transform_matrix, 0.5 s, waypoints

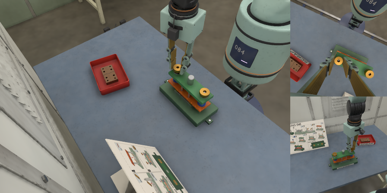R 500 -55 160, 0 0 -100, -28 96 0, 37. Base. Camera 929 376 790, -31 -50 -81, -81 59 -6
matrix: -0.961 -0.275 -0.002 0.500 -0.275 0.961 -0.005 -0.055 0.003 -0.004 -1.000 0.160; gripper: 0.037
base: 0.000 0.000 0.000

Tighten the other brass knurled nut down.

matrix: -0.855 0.519 0.001 0.500 0.519 0.855 -0.005 -0.055 -0.003 -0.004 -1.000 0.160; gripper: 0.024
